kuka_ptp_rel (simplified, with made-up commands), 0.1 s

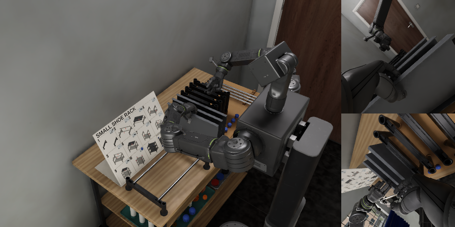R joints 85 67 -110 75 154 -72 73, 493 -303 275, -1 100 4, 0 4 -100, 19, tips 12 24 104, 20 56 105, 5 55 105, -8 34 55, -18 33 50. L joints 70 1 -99 58 132 -29 -68, 507 -188 162, 0 -34 -94, -1 94 -34, 26, tips 12 -20 104, 20 -58 105, 5 -59 105, -8 -34 56, -18 -33 50. Torso joints 849. Base. Camera -205 983 1407, 44 -60 -67, -81 -59 0

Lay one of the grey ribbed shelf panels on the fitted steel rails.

R: GRIP(19.7)
L: PTP_REL {A1 -0.05, A2 -0.12, A3 0.01, A4 -0.11, A5 -0.02, A6 0.02, A7 0.00}
